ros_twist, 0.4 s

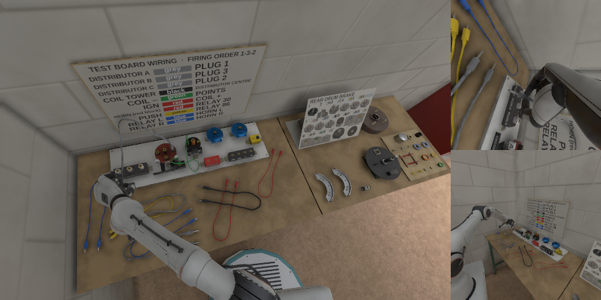R 640 679 105, 65 -14 -74, 18 98 -4, 0, tips 24 51 153, 26 80 156, 9 64 89, -15 61 79, -31 60 72. Base. Camera 360 365 989, 43 -14 -89, -9 -99 11

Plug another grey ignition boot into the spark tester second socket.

twist: {linear: {x: 0.082, y: 0.001, z: 0.048}, angular: {x: -0.08, y: -0.56, z: -0.03}}
gripper: {position: 0.000}
thumb: {thumb_x: 0.000, thumb_y: 0.000, thumb_z: 0.000}
index: {index_x: 0.000, index_y: 0.000, index_z: 0.000}
middle: {middle_x: 0.000, middle_y: 0.000, middle_z: 0.000}
ring: {ring_x: 0.000, ring_y: 0.000, ring_z: 0.000}
little: {little_x: 0.000, little_y: 0.000, little_z: 0.000}
cmd_vel: {linear: {x: 0.000, y: 0.000}, angular: {z: 0.000}}
